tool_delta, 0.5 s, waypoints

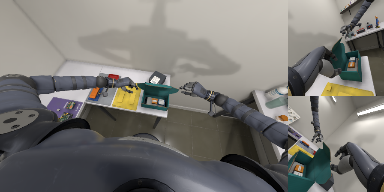R 251 544 327, -66 61 44, -60 -78 18, 17, tips 15 25 124, 15 70 125, 6 43 74, -10 40 66, -22 39 60. L -69 581 348, 57 82 -7, -80 53 -29, 17, tips 15 -24 125, 15 -69 125, 6 -44 75, -10 -40 66, -21 -40 59. Base. Head 12 62. Camera 767, 0 89 46, 100 0 0

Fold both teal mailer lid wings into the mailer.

R482490501512510465501t500500500i500500500m500500499r500500499l500500500 L484486472496492551501t500500500i500500500m499500500r500500500l499500499 B500500500
